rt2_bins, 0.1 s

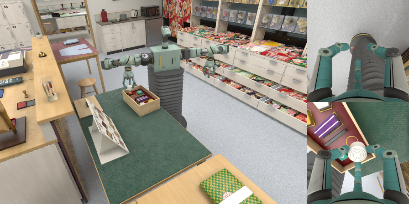R 282 -414 188, 4 -4 -100, -69 -73 0, 43, tips 0 -32 147, 27 15 146, -23 13 146. L 330 330 200, 0 1 -100, 89 -46 0, 50, tips 0 33 146, 28 -17 147, -29 -16 146. Base. Camera 1774 -549 972, -82 19 -55, 25 97 -4

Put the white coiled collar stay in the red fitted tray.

0 127 129 126 128 128 142 203 128 128 128 128 128 128 128 128 128 128 128 128 128 128 128 165 128 128 128 128 128 128 128 128 128 128 128 128
